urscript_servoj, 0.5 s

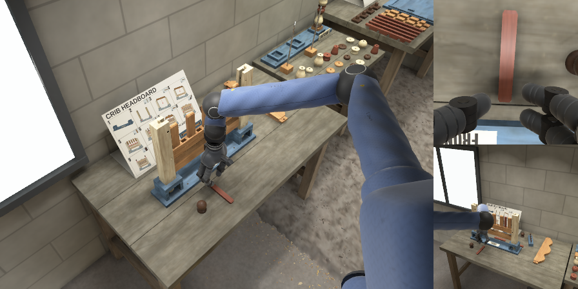R joints 78 61 -97 96 -72 -7 40, 713 -492 776, 0 2 -100, 11 99 2, 31, tips 0 -27 176, 15 26 178, -15 27 178. Torso joints 729. Base. Camera 176 164 1889, 42 -53 -74, -78 -63 1
servoj([1.3616, 1.0722, -1.6947, 1.6713, -1.2599, -0.1222, 0.6899])
rq_move(203)
set_thumb([0.000, -0.027, 0.176])
set_index([0.015, 0.026, 0.178])
set_middle([-0.015, 0.027, 0.178])
set_torso([0.729])
set_base([0.000, 0.000, 0.0000])

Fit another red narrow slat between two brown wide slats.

servoj([1.3207, 1.0542, -1.7001, 1.6401, -1.2205, -0.1395, 0.6735])
set_middle([-0.015, 0.026, 0.178])
set_base([0.000, 0.000, 0.0002])
